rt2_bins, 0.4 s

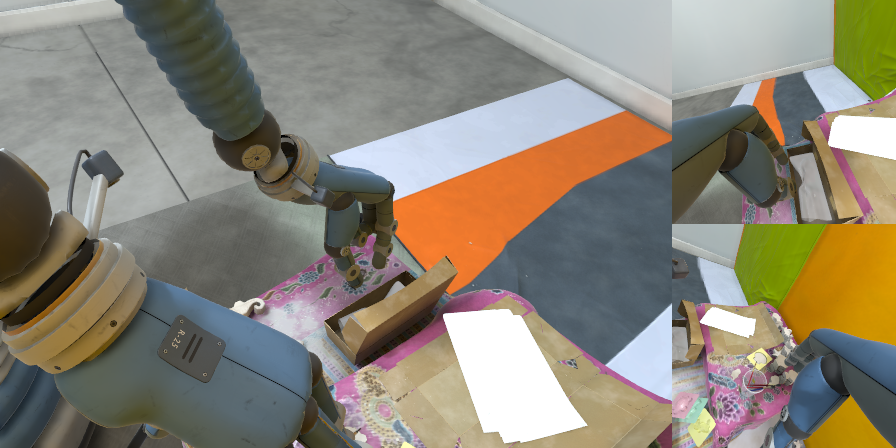R 686 -81 250, 0 0 -100, 100 0 0, 154, tips 26 -17 196, 37 167 199, 7 168 200, -22 168 194. L 740 293 117, 24 -15 -96, -48 -88 1, 15, tips 27 -46 198, 29 -104 200, 11 -70 120, -18 -65 106. Camera 788 -278 741, -13 72 -69, 97 23 5

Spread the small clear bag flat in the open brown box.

0 128 128 128 128 128 128 0 128 128 128 128 128 128 128 128 128 128 128 128 142 116 99 133 128 121 231 128 128 128 128 128 128 128 128 128 128 128 128
